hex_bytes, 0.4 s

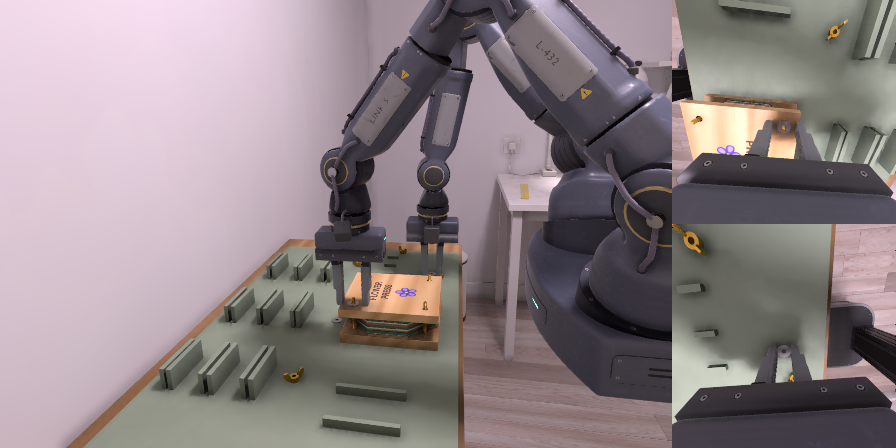R 200 411 1003, 0 100 0, 97 0 -23, 19. L 13 346 738, 0 100 0, -97 0 23, 33. Base. Camera 1252, -1 28 96, 100 5 0

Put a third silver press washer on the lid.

75F7FF698800800800FF97F78006A98038047E3B45800800800
